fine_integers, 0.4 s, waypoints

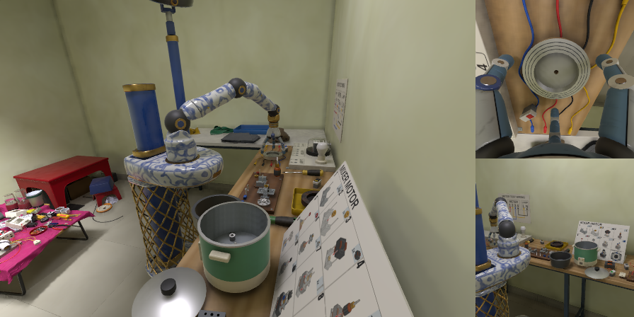R 289 555 55, 0 -1 -100, -98 17 0, 138, tips 0 -77 147, 67 38 147, -67 39 147. Base. Camera 787 -667 467, -50 80 -33, 85 52 -5
28921,55533,5515,20144,-23991,99,13789,0,-7675,14722,6692,3824,14707,-6667,3854,14684,0,0,0

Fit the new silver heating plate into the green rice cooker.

28874,55632,5112,20157,-24009,67,13809,0,-7694,14724,6634,3802,14716,-6509,3748,14697,41,13,-8
